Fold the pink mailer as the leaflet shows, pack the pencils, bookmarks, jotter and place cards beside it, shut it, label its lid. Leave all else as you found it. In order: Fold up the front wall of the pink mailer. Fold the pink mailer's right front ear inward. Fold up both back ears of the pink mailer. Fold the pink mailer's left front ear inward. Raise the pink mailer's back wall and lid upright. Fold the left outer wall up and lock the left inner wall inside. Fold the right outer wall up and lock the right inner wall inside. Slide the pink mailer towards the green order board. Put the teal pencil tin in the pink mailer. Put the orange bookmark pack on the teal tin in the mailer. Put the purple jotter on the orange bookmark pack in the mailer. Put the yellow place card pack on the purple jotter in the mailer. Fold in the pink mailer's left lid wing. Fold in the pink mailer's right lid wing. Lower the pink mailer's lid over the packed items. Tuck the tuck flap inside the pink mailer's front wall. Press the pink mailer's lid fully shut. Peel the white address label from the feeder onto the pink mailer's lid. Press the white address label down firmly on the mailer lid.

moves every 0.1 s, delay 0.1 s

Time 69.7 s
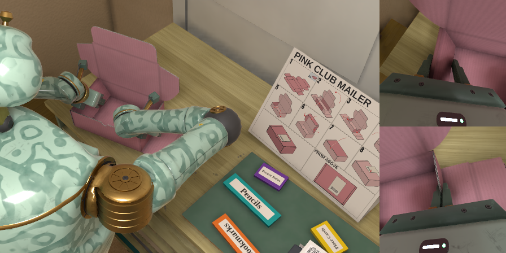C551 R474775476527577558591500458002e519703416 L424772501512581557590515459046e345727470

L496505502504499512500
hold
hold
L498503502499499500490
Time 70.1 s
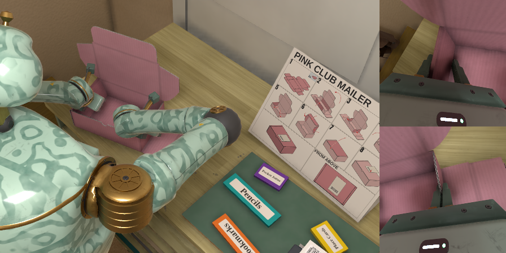C551 R474775476527577558591500458002e519703416 L422773501502579561587529460047e349728470

L496503502499500498490
L498503501497500492490
L498503501495499487490
L499503501495500486490e477493498
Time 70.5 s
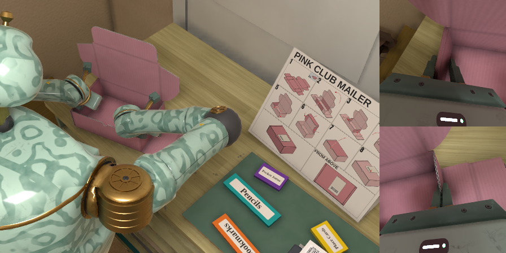C551 R474775476527577558591500458002e519702416 L421773502509581558589520459028e342727470

L499501502495500486472
L500501502497499491500
hold
hold
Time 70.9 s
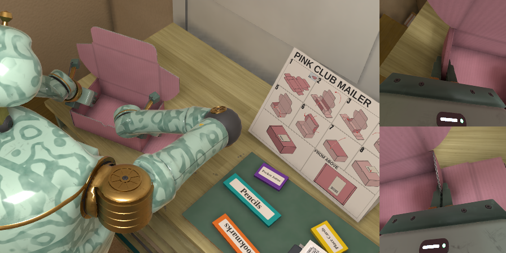C551 R474775476527577558591500458002e519702416 L421773502524582552590500457008e335725469

hold
L499506502502499504497
L498510502
L497514502502498504500
L497518502502498504508
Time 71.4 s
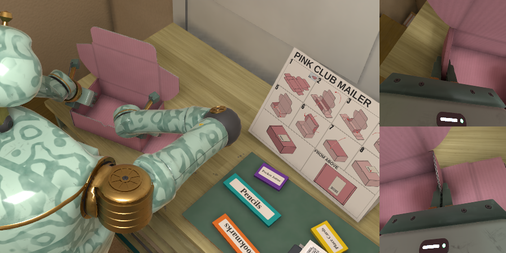C551 R474775476527577558591500458002e519702416 L421773502524582552590500457008e335725469

L497520502
L498519503502498504508
L498519503
hold
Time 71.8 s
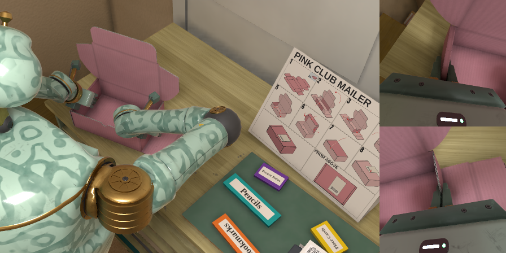C551 R474775476527577558591500458002e519702416 L421775502523583551590501457010e336725469

hold
hold
L498519504
L498522504
hold
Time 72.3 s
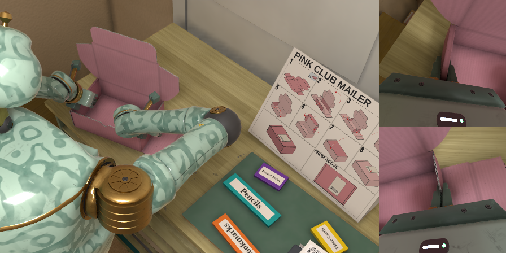C551 R474775476527577558591500458002e519702416 L421775501523583550590501457010e336725469

L498521504504498502509
L498521504
hold
hold
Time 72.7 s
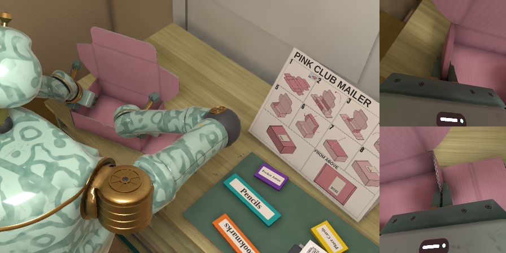C551 R474775476527577558591500458002e519702416 L421775501522584550590501457010e336725469

hold
hold
L499521504
L499522504
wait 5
L499522505
L499523505
hold
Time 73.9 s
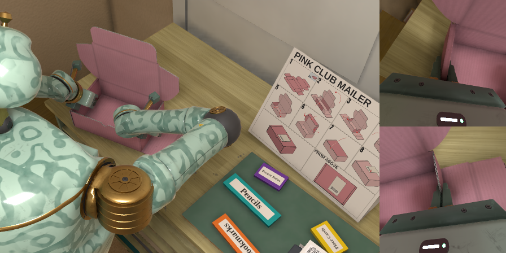C551 R474775476527577558591500458002e519702416 L421775501522584549590502457010e336725469

hold
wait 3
L499512504506498501490
L499503504
L498501505
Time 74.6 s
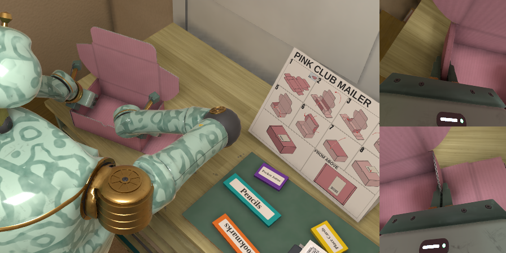C551 R474775476527577558591500458002e519703416 L421775501523584549590500457009e336725469

hold
hold
L498505506507499502507
L498510506
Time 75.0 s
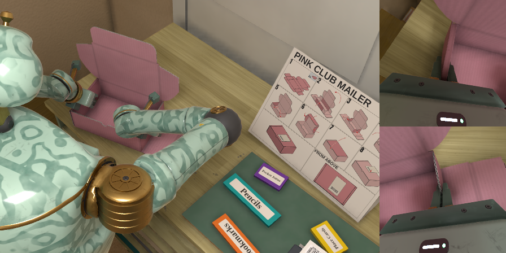C551 R474775476527577558591500458002e519702416 L421775501523584548590500457008e336725469

L497513506
L497517506
L497518506
hold
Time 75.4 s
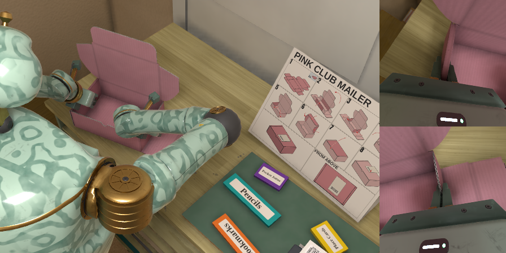C551 R474775476527577558591500458002e518702416 L421775501523584549590501457009e336725469

L497518506506498502500
hold
hold
L497521506506498502509
L497522506
L497523506
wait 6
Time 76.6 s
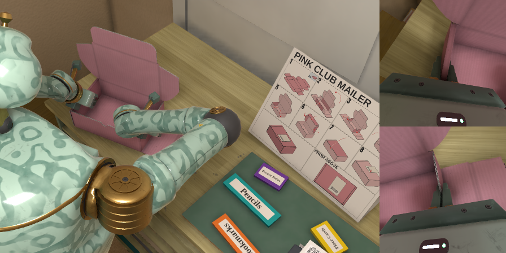C551 R474775476527577558591500458002e518702416 L421775501522584549590501457010e336726469

hold
hold
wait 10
L497512505506498502490e502504498
L497503505
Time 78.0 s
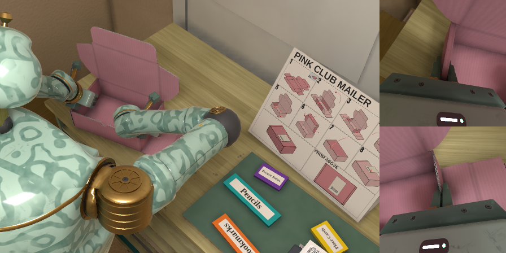C551 R474775476527577558591500458002e519703416 L421775501522584549590501457010e336725469

L497501505
L497501506
hold
hold
L497506506506499502507
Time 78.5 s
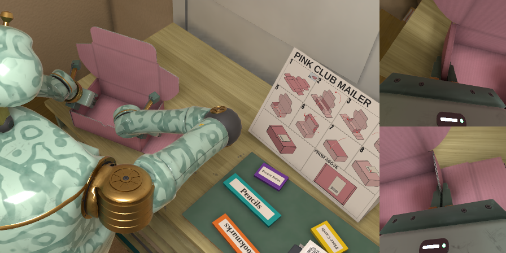C551 R474775476526577558591500458002e519702416 L421775501523584549590500457008e336725469

L496510506
L496514506
L496517506
L496518506
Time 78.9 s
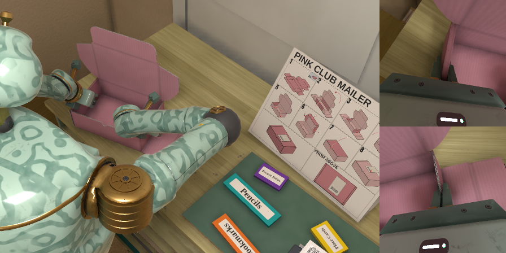C551 R474775476527577558591500458002e518702417 L421775501523584549590500457009e336725469

hold
hold
L496521506506498502509
L496522506
L496523506
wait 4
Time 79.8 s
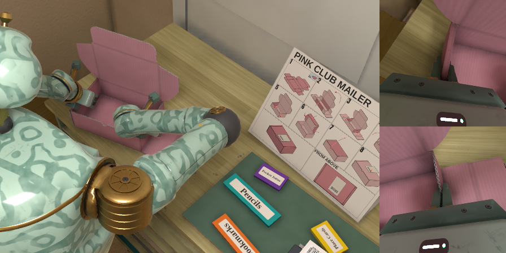C551 R474775476527577558591500458002e518703417 L421775502523584549590501457009e336725469

L496523506506498502510
L496523506506498502504
hold
hold
hold
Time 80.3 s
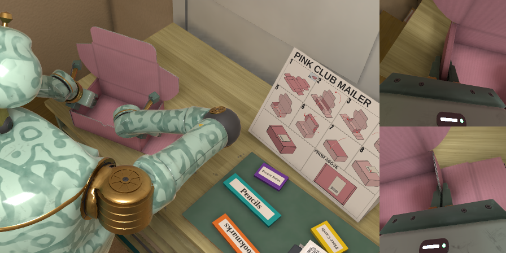C551 R474775476527577558591500458002e518703417 L421776502521584549590502457014e336725469

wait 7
L497521506506498500496
hold
L497520506506498501497
L496520506
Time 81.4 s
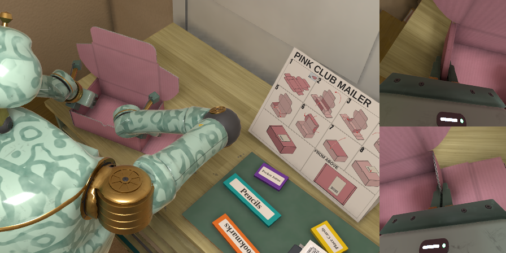C551 R474775476527577558591500458002e518703417 L421776501522585549590501457010e336725469

L495520507508498505500
L494520507509498508500
L494520507511497511497
L493520508512496513504
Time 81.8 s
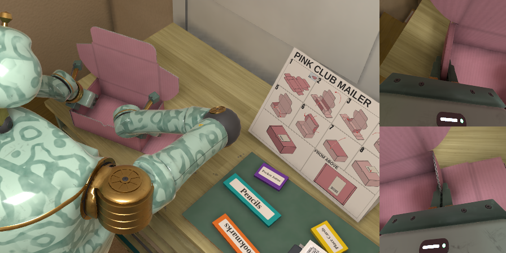C551 R474775476527577558591500458002e519702416 L421776502521584549589505455011e337725469

L492520508513495516500
L491520508514495518504
L491519508514494518504
L490519508514493518504e526515497
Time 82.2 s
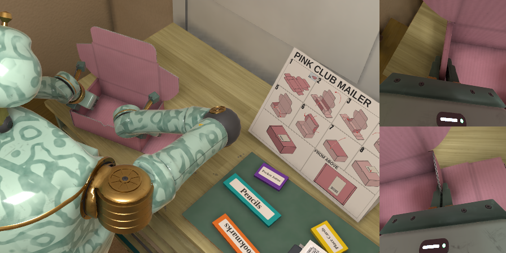C551 R474775476527577558591500458002e519702416 L420776502514584553587514453016e340726469

L491519508513493516504
L492518508512493514504
L492518508511493512504
L492518508511493511504
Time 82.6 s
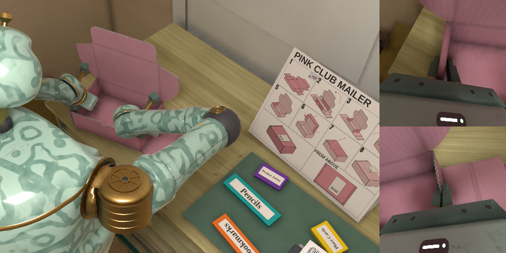C551 R474775476527577558591500458002e519703416 L420776502510583555587520455020e342726470

L493518508511494511504
L493518508510494510504
L493518508510494509504
L493518507509494508509
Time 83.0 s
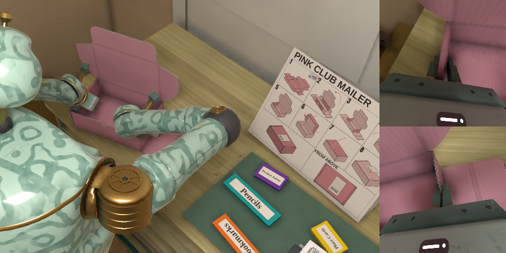C551 R474775476527577558591500458002e519703416 L420776502508583556587522455021e343727470

L495518507507495502500
L498518506503496492509
L499517505500497487497
L500516504499498485500
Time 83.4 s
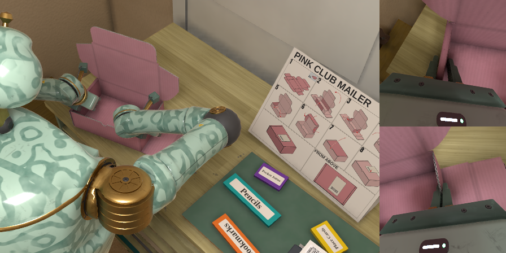C551 R474775476527577558591500458002e518703417 L420776502513584553590512458021e340726470

L499513505501500489500
L497512505503500495497
L496512506504500497500
hold
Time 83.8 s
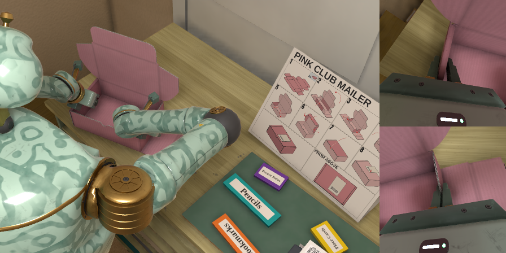C551 R474775476527577558591500458002e518703417 L421775501520584551591503459019e338726469

L496513505504501498497
hold
hold
hold
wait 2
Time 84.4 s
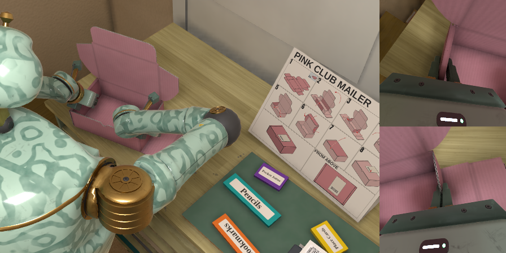C551 R474775476527577558591500458002e518703417 L421775502520583551591503460017e337726469

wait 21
R500501502500500500500
hold
hold
hold
hold
hold
hold
hold
hold
R500501502500500500510 L496508504503501499483
hold
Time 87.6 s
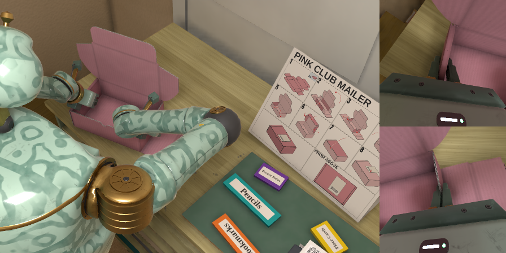C551 R474775476527577558591500458002e518703417 L421775502520584551591503460017e337726469

R499501501 L500502502500500500500
hold
hold
hold
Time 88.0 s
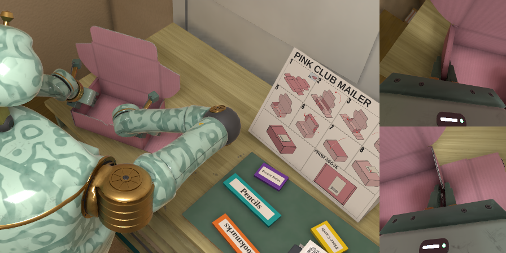C551 R474774476527577558591500458012e518702417 L421775502521584550591501460009e337726469

hold
R501494500495500502500 L498501501
R502487500488500505500
R502480501483501508500
